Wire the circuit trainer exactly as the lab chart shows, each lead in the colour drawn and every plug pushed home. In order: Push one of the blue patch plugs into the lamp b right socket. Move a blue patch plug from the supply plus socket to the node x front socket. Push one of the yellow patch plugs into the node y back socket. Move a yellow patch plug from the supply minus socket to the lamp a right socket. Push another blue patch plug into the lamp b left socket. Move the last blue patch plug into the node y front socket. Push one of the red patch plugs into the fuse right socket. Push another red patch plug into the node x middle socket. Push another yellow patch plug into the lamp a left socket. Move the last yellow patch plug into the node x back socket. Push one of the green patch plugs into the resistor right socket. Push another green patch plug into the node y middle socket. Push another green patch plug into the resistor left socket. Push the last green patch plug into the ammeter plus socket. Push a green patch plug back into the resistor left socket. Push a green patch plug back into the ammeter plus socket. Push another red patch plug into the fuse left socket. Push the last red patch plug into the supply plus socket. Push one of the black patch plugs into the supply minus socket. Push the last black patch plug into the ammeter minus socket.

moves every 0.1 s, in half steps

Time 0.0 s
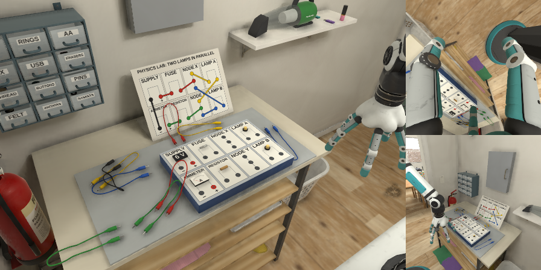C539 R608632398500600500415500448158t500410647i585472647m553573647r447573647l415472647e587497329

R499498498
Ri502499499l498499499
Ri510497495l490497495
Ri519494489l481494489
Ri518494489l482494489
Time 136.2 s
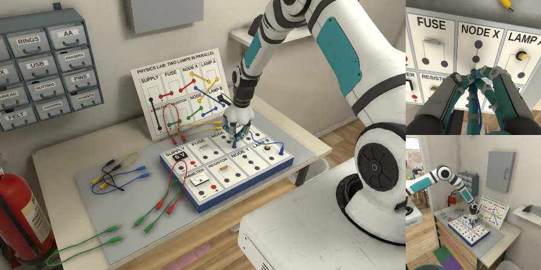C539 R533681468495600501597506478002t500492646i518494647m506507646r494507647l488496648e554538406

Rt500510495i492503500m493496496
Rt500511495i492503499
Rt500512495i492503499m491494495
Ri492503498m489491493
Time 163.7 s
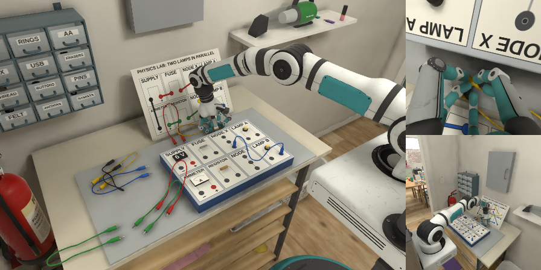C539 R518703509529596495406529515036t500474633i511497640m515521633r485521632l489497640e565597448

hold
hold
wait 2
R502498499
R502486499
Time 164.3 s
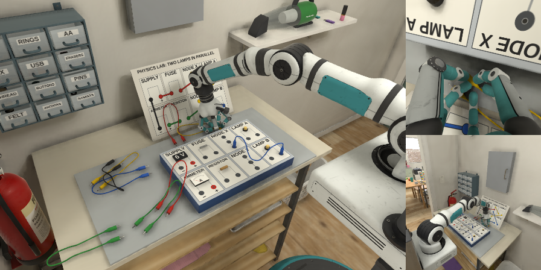C539 R518702509529596495406529515036t500474633i511497640m515521633r485521632l489497640e565597448

R499472504
R495458512
R494452514i490500494
R494454514
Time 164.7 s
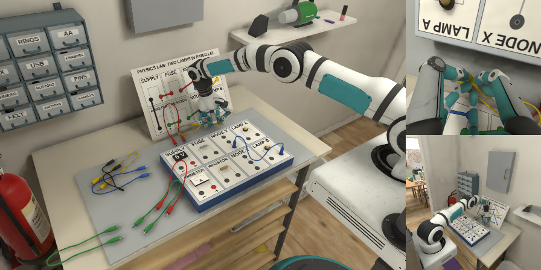C539 R516695511529596495406529515036t500474633i510499640m515521633r485521632l489498641e565595448

R498470507
R501488502
hold
hold
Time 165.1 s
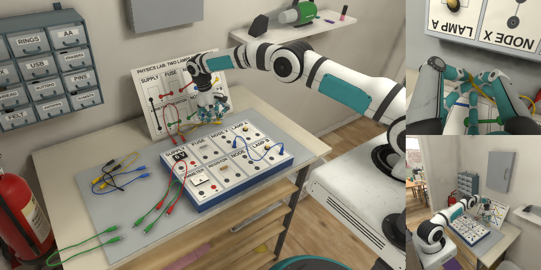C539 R515692512529596495406529515036t500474633i510499640m515521633r485521632l489498641e566595448

hold
Rm496494502r505494502
Rm501501504r499501504
Rm502502504r498502504
Rm504506505r496506505
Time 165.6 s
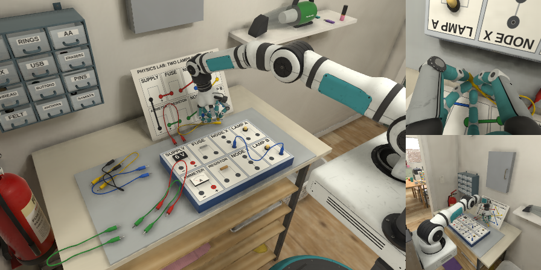C539 R515692512529596495406529515033t500474633i510499640m514520636r486519635l489498641e566595448

Rm504505505r497505505
Rm503504504r497504504
Rm503504504r497504504
hold
hold
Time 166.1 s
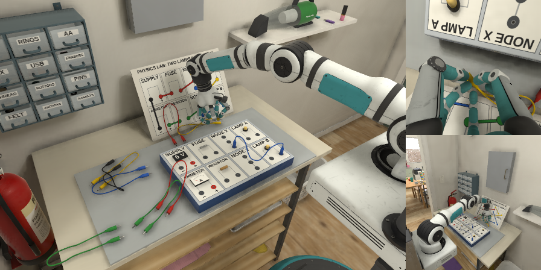C539 R515692512529596495406529515046t500474633i510499640m520528643r480527643l489498641e566595448

hold
Rm503504503r497504503
hold
Rr497503503
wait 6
Rm495494502r505494502
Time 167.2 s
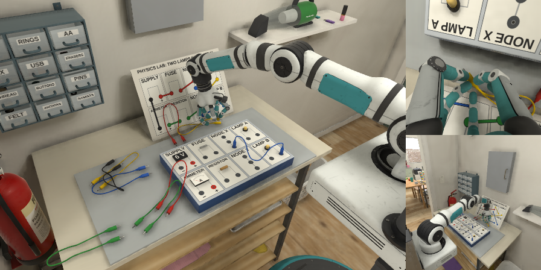C539 R515692512529596495406529515053t500474633i510499640m523531646r477531646l489498641e566595448

hold
Rm495494502r505494502
Rm495493501r505494501
Rm496493501r505494501
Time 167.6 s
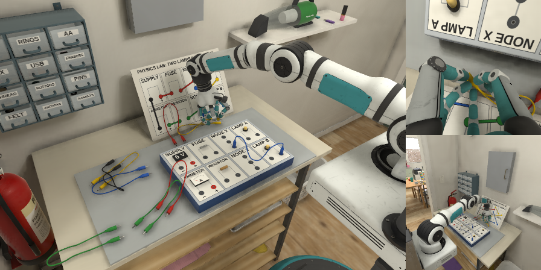C539 R515692512529596495406529515042t500474633i510499640m518525649r482525649l489498641e566595448

Rm496493501r505493501
Rm495493500r505493500
hold
hold
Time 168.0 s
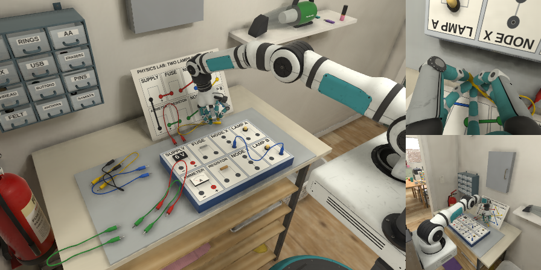C539 R515692512529596495406529515030t500474633i510499640m513517649r487518650l489498641e566595448

Rm495493499r505492499
Rm494492498r506492498
Rm494492498r506491498
Rm496494498r504494498
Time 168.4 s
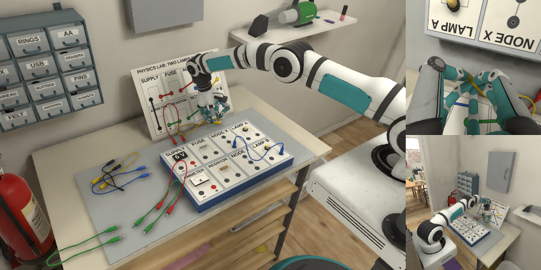C539 R515692512529596495406529515020t500474633i510499640m508511649r492511649l489498641e566595448

Rr507491495
Ri490502494m497495498r508490494
hold
hold
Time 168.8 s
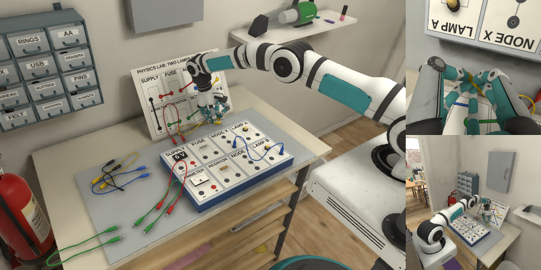C539 R515692512529596495406529515017t500474633i510497640m508510649r493509649l489496641e566595448

hold
Rm493494495
Rt500500506i505498500m491492493r501500500l495498499
Rt500509505i507497500m490491492r501500500l492498500
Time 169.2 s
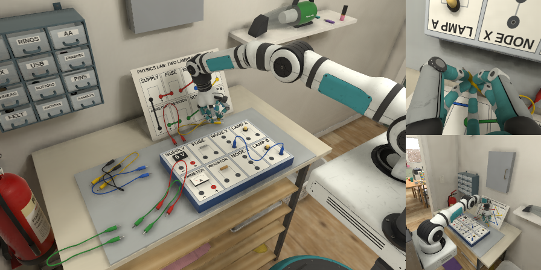C539 R515692512529596495406529515016t500474636i511496640m506508647r492509649l487495640e566595448

Rt500510505i508498500m489489491r501500500
Rt500510504i509498501l492499499
Rt500507504i506499502m500500501l491498500
Rt500510502i503499502m504505504l492498501
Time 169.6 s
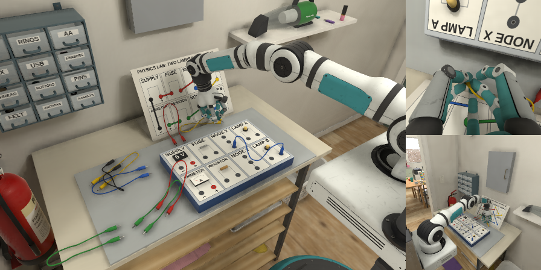C539 R515692512529596495406529515004t500485642i520494641m501501643r491510650l476493640e566595448

Rt500510502m506508506l497498502
Rt500497505i499500502m504506503r501499499l504500502
Rt500491504i496501502m501503501l508502501
Rt500490503i495501501l508502501
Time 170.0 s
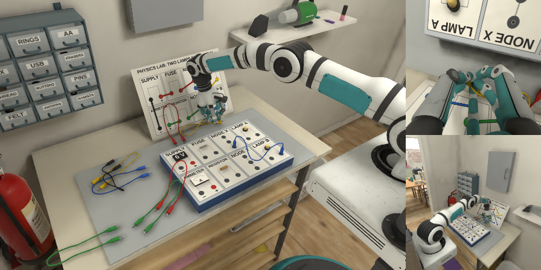C539 R515692512529596495406529515009t500484647i519494644m505507647r492510649l478493643e566595448

Rt500494500i497501502m499500500l508503501
Ri499500502l504501502
Rl502501502
Rl500500502
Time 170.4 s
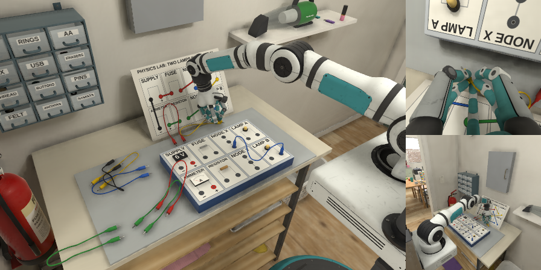C539 R515692512529596495406529515012t500480646i518494646m505506647r492510649l483494645e566595448

hold
hold
hold
Rt500512500i492502500m498499498r505495496l508503500
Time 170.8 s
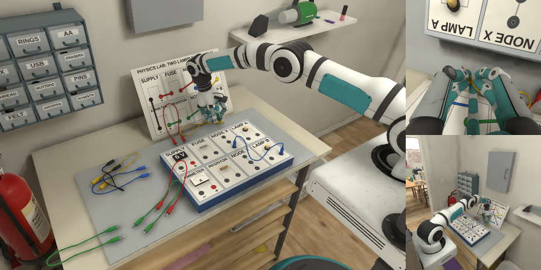C539 R515692512529596495406529515011t500480646i518494646m505506647r492510649l483494646e566595448

hold
Rt500512499i492502499m498499499r505495496
Rt500513497i492503499m498498499r506493494l508502499
Rt500516494m498497499r507491493l508502499
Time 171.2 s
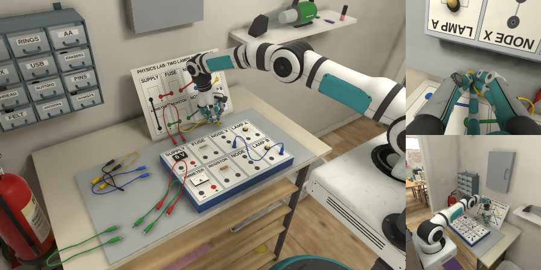C539 R515692512529596495406529515002t500491648i512496648m504507646r495509647l488497648e566595448

Rt500519491r508488491l508501499
Rt500519489i494501497m497494497r508485490l512502496
Rt500518486m496491495r507484490l516502491
Rt500513488m496488492r505483489l515500492
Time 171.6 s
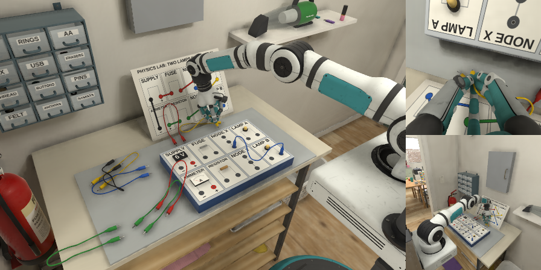C539 R515692512529596495406529515002t500493647i512498648m505508647r495510647l491498649e566595448

hold
hold
Rt500503498m498497498r502494497l501502498
Rt500506498m497496499r504492497l499503498
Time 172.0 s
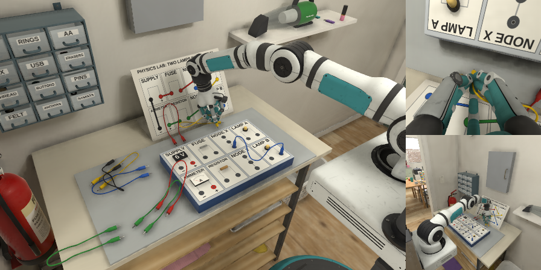C539 R515692512529596495406529515001t500491646i511496648m504506646r495508646l491496649e566595448

Rt500509497m497494498r505490496l499504498
Rt500512495m496493497r505489495l503505496
Rt500514492m497494497r507486491l508506494
R505486495t500515490m498496497l514505491
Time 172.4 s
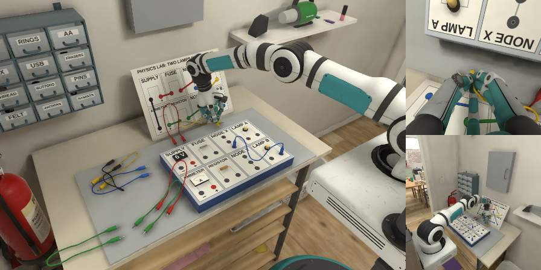C539 R516692512529596495406529515001t500491648i512496648m504507647r495508648l489499647e566595448

R505458486
R505428480t500503497m499498497r502496496l507498498
R507406473t500505496m498496496r501495496l510497497
R510396468503500503500t500507494m497494495r500494496l511494497
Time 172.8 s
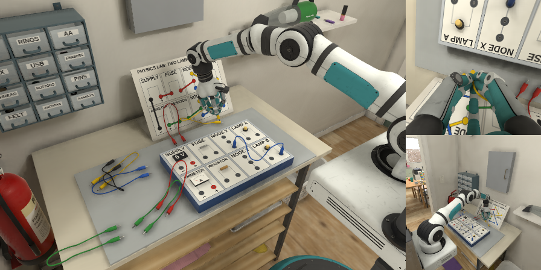C539 R516676508528596495405529515003t500490647i512497648m505508646r495508647l491498647e567582445

R509390466508500508500t500511493m498495497r502491494l513494496
R511388466511502509500t500513492i494502497m496493497r503490494l514496494
R509388466508502508500t500516491i491503496m495492496r505489493l515499492
R510388468507500509500
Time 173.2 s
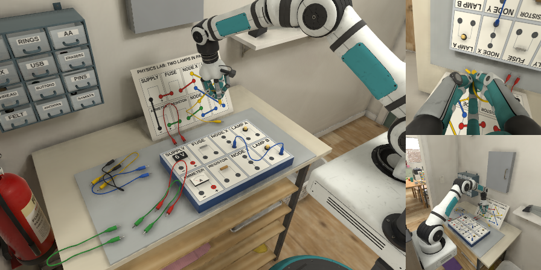C539 R517656501523597502404522518001t500491646i509497647m505507646r494507646l492495648e574558436

R508388469509500510500
R509388466511500509500t500503499i494501496m498496498r504497499l503503497
R509388466508500508500i492502495m497494497r505495498l503502497
R509388466507498511500i492501494m496492496r507493497
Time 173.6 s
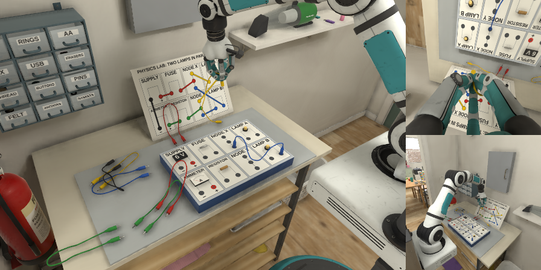C539 R519629494515598510403513518002t500490647i508497647m505507647r495507647l491496648e583542425

R510390468508494514500t500506497i490502493m495490494r509491494l506504495
R512388468509490516500t500510495i488503492m494489492r510489492l508506494
R511388466508486514500t500513492i486504491r509491492l511507492
R506392461506482513500
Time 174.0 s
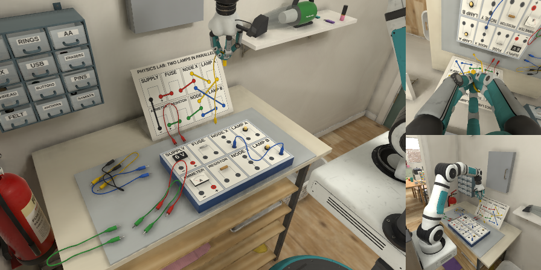C539 R520606487502599517401501510001t500491647i508497646m505507647r496507647l491498646e595530414

R497398453501478512500
R487412439499476511500
R472434423499474511500t500503498i497501499m498497498r501497497l504500499
R460458409499474511500t500506497i495502498m497495498r501496497l506501498
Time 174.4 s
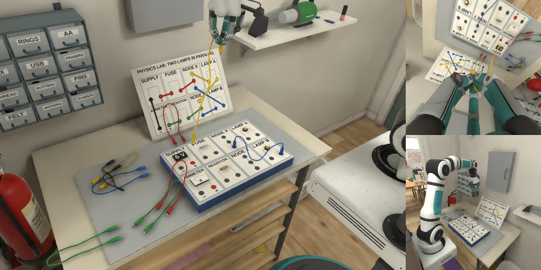C539 R516590475492598517400493495002t500491647i508497646m505507647r495507647l491498646e603524405

R452478403496474507500t500508495i493503497m496494496r501495496l509501497
R448492402493474506500t500511493i490504496m495491494r503493494l512502494
R446500403493474506500t500513492i488504494m494489492r505490493l514503492
R447508405495478504500t500514492i487504492m494487491r507488492l515503490
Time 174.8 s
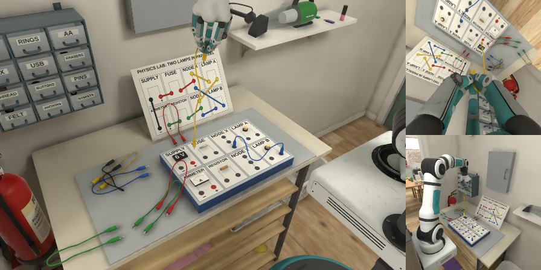C539 R503588452484598511404488474002t500492646i508498647m505508647r494508646l492498647e604523399

R450524408493480498500
R458546422492482492500
R471570448490486486500
R484580471491492484500t500503498i496499497m497495497r504495498l504501497
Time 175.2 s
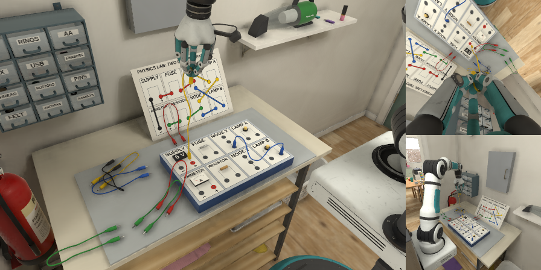C539 R494600437491600504407493464002t500492647i508499647m505508647r494508646l492497647e596526399

R492576488494496487500t500504497i497498497m496493496r506493497l506502496
R501560496495498491500t500505496i496497497m495491494r507492496l508503494
R504544499496500493500t500508494i494498495m494489492r508491494l510504493
R504528501496500493500t500511493i490501494m492487491r509490492l512505492
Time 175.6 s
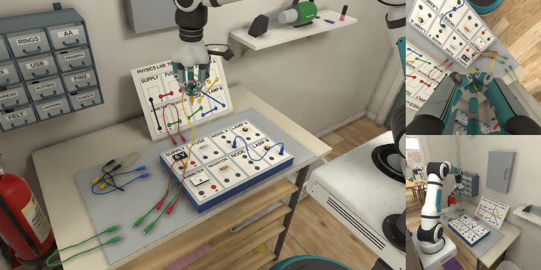C539 R494612436499600500407499463001t500490646i509495646m506506646r496506647l492497646e589529401

R502512501t500514492i487503492m490487489r509489491l513506491
R502502499
hold
Rt500505498i495505499m496498498r501498497l503501499
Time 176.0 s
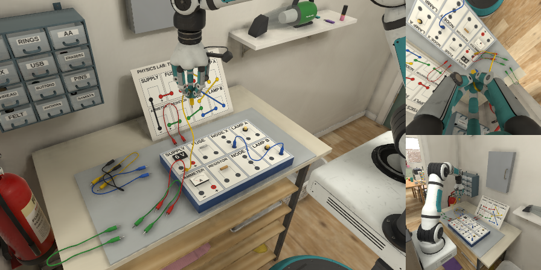C539 R494614436500600500407500462001t500491646i509496646m506507646r496507647l492498646e588530402

Rt500507498i493506498m494496497l505502499
Rt500509497i494507498m492495496r500497497l506502498
Rt500511495i491506496m491491494r503493495l509502496
R513508503t500511493i489505493m491488491r506489493l512502493
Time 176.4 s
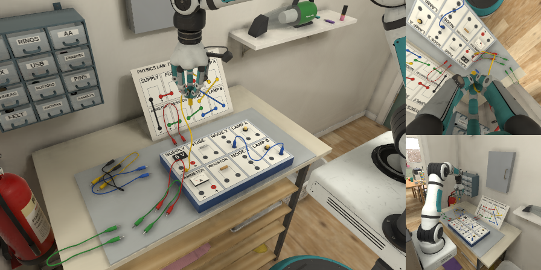C539 R494614436500600500407500462002t500493647i508500647m504509647r493509647l491498648e588530402

R527530507t500511492i489502493m492485490r508487492l513501492
R539552514
R548566518
R555574518t500502498i499498498m500494497r506495497l505501496
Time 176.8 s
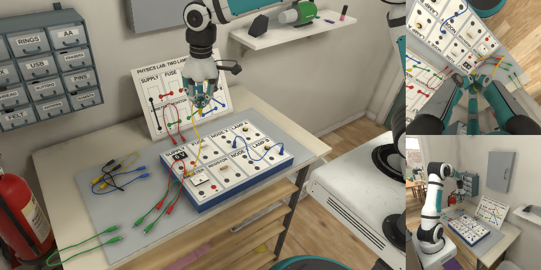C539 R502626439500600499407500462001t500492647i507499647m504508647r493507647l491497647e590529402

R557578519t500503497i500497498m499492495r508493496l507502495
R557580519t500505495i500496498m499491494r510492494l508503494
R558580521t500508494i495498496m497490493r510491493l511505493
R560578521t500511493i491501495m494490492r510490491l512506492
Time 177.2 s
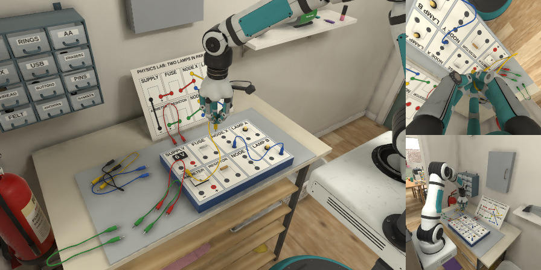C539 R514644444500600499407500462001t500490646i510494646m508505646r498506646l493498645e592529404

R562576520t500515493i488505495m490489492r508489491l512506492
R567572523
R573564525t500504499i495505498m494499499r497498499l501500500
R578554528t500505498i492507496m491498497r496495498l502498500
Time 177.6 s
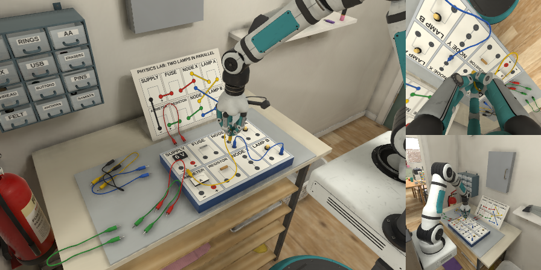C539 R528659449500600499407500462002t500492647i509496647m507507647r497508647l492499646e593529408

R581544530t500506497i490508494m488496495r495492497l503496500
R571542526t500508495i487509492m486493493r497489495l506496499
R553546519t500510494i486507490m488490492r501487493l509497497
R532548510t500511492i487504491m492487490r507487491l512500494
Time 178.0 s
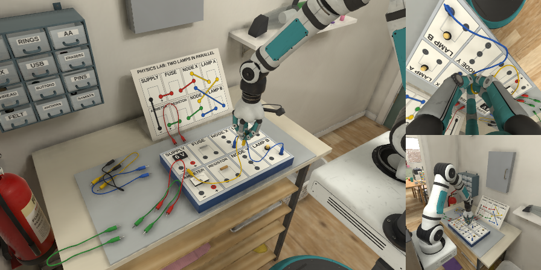C539 R541669454500600499407500462003t500492646i505503645m497509645r489504646l491493648e595530412

R514542505
R506530500t500502499i502494501m510495500r511502499l503505497
Rt500503499i504489503m512495501r514502498
Rt500502499i504490502m511494500r513503498
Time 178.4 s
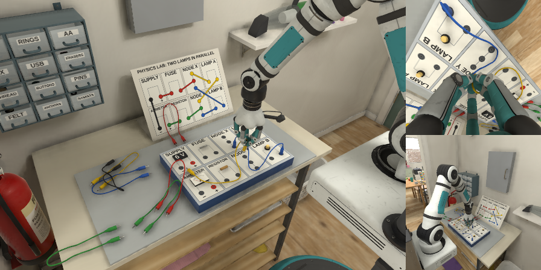C539 R542675454500600499407500462002t500491647i508497646m505507646r494506647l490495648e592532415

Rt500505498i500492501m510492499r513501497l504504497
Ri497499499m502495498r511498495
Rt500504498i496502498m497498499r504497497
Ri495504498m494499499r498496499
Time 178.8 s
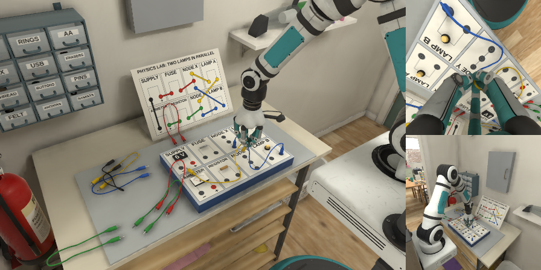C539 R542674454500600500407500462004t500491648i511495648m510506647r501509646l489497648e592532415

Rt500503498m493499498r497496499
Ri508498500r498497499
Ri508498501
Rr500498499
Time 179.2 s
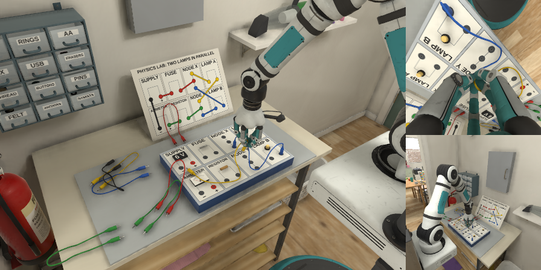C539 R542674454500600500407500462002t500491647i515495648m507508647r497507646l489497648e592532415

Ri508498500m495496497
Ri508498500m492494495
Ri506498499m490492493
Ri502499498m488490491
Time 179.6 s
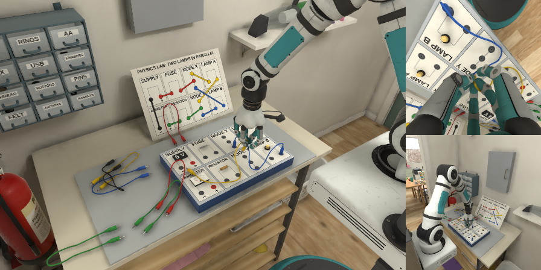C539 R542674454500600500407500462001t500491647i524492648m506507647r496507646l488497648e592532415

Rm493495495
Rm496497497
Rm496497497
Rm496497498
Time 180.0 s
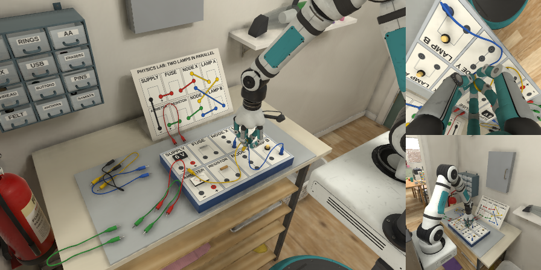C539 R542674454500600500407500462002t500491647i523492646m506507647r496507646l488497648e592532415

Rm495496496
Rm494495496
hold
R502500501m496497498
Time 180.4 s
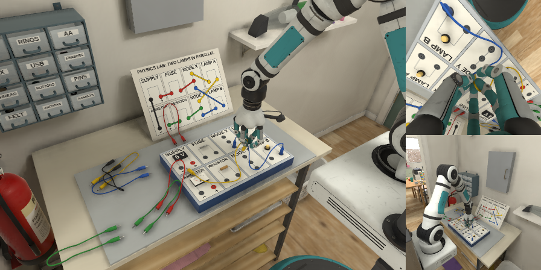C539 R542674454500600500407500462002t500491647i523492646m506507647r496507646l488497648e592532415

R508506506m497497498
R516512512
R519518516
R516520514
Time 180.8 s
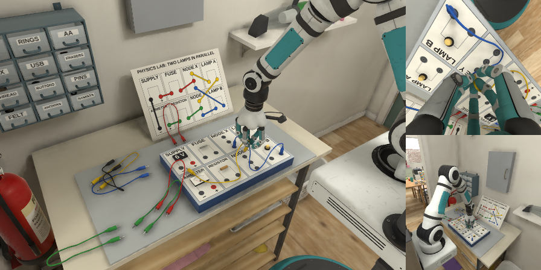C539 R544678457500600499407500462002t500491647i523492646m506507647r496507646l488497648e591533418

R508514508m497498498
hold
hold
Rm495496497
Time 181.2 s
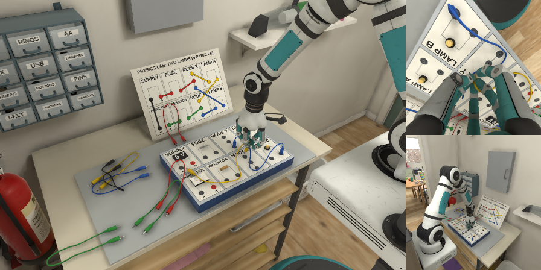C539 R545679458500600500407500462002t500491647i523492646m506507647r496507646l488497648e590534419

hold
hold
Rm497497498
R502500499m497498498
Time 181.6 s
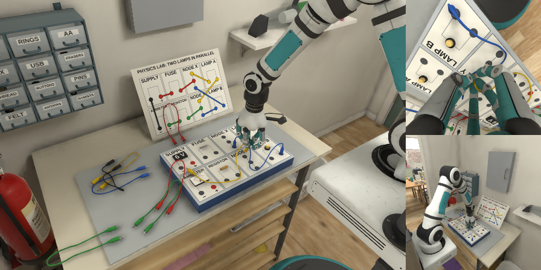C539 R545679458500600500407500462002t500491647i523492646m506507647r496507646l488497648e590534419

R502502501
R501504502
R500504500m495496497
R499506498t500505497m493494495
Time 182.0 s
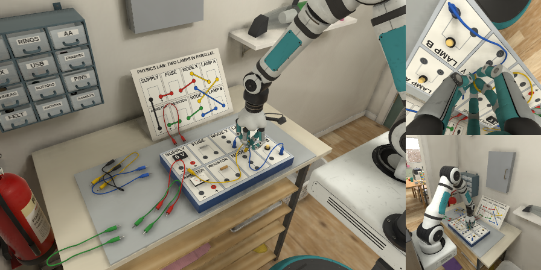C539 R544679458500600500407500462002t500491647i523492646m506507647r496507646l488497648e590535419

R500508500t500507496m490493494
R500508500t500510495m488491493
R500510500t500512494m487492493
R499510496t500513493m486492492
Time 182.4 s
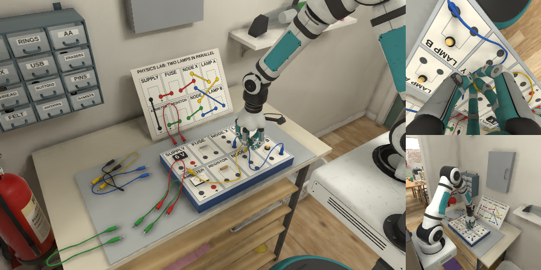C539 R544680458500600500407500462002t500492647i523492646m506507647r494507647l488497648e590535420

R497510490
R494510487
R494510487
R495508489
